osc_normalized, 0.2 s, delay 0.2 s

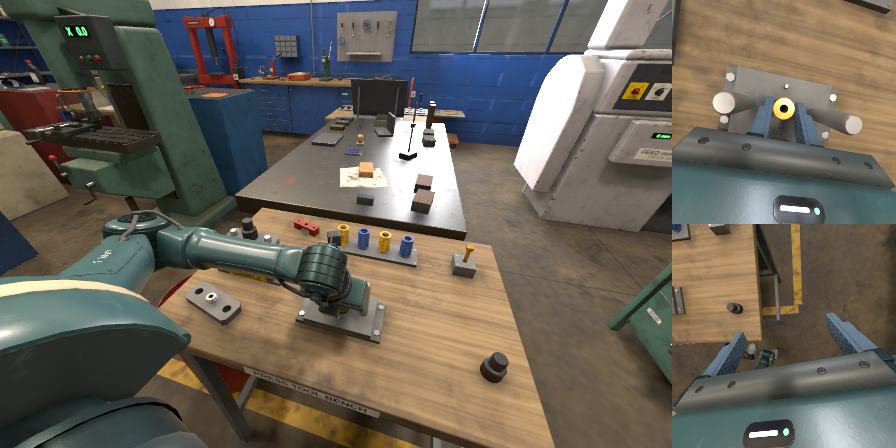R 418 -280 243, 40 16 -90, 38 -92 0, 110. L 412 208 49, 46 9 -88, 22 -98 1, 29. Base. Camera 105 44 491, 71 41 -57, 50 -86 0

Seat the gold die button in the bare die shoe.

[0.000, 0.000, 0.000, 0.000, 0.000, 0.000, -1.00, -0.006, 0.002, -0.028, 0.000, 0.000, 0.000, 0.64, 0.000, 0.000, 0.000]
